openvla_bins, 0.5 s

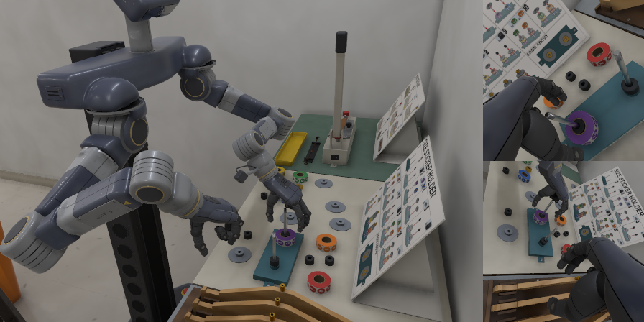R -51 169 763, 6 89 45, 79 -32 52, 44, tips 15 17 124, 24 76 125, 6 76 125, -10 40 66, -21 39 59. L 123 169 1030, 5 89 45, -88 -17 45, 75, tips 15 -2 124, 23 -91 125, 6 -92 125, -10 -41 61, -21 -39 55. Base. Camera 697, -5 -89 -45

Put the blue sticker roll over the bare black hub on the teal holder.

128 128 128 128 128 128 117 128 128 128 128 128 128 128 128 128 128 128 128 128 128 128 128 79 127 128 143 135 202 128 128 128 128 128 128 128 128 128 128 128 130 128 128 131 128 128 128
